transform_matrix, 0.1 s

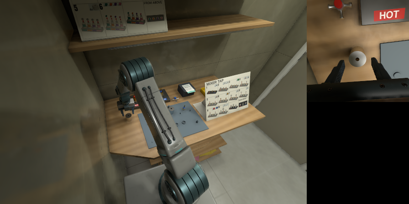R 590 144 75, 0 1 -100, 0 -100 -1, 62. Base. Head -17 46. Camera 1 127 772, 67 -20 -72, -29 -96 0
matrix: 1.000 0.000 -0.002 0.590 0.000 -1.000 0.006 0.144 -0.002 -0.006 -1.000 0.075; gripper: 0.062
base: 0.000 0.000 0.000
head: -0.293 0.802

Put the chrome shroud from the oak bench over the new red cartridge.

matrix: 1.000 0.001 -0.003 0.590 0.001 -1.000 0.006 0.144 -0.003 -0.006 -1.000 0.069
